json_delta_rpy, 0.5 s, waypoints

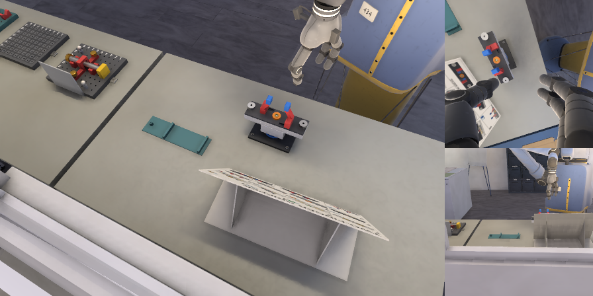R 527 23 1121, -3 -1 -100, -100 3 3, 78, tips 0 -51 176, 15 49 178, -15 50 178. Base. Camera 1089 376 1746, -29 -44 -85, -77 63 -6

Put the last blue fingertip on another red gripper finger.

{"arm": {"position": {"x": -55.1, "y": -3.1, "z": 10.8}, "rotation": {"roll": -0.1, "pitch": 0.7, "yaw": 0.0}, "grip": 0.53, "thumb": {"thumb_x": 0.0, "thumb_y": -1.0, "thumb_z": 0.0}, "index": {"index_x": 0.0, "index_y": 1.1, "index_z": -0.1}, "middle": {"middle_x": 0.0, "middle_y": 1.1, "middle_z": 0.0}}, "base": {"forward": 0.1, "left": 0.0, "turn_left": 0.0}}
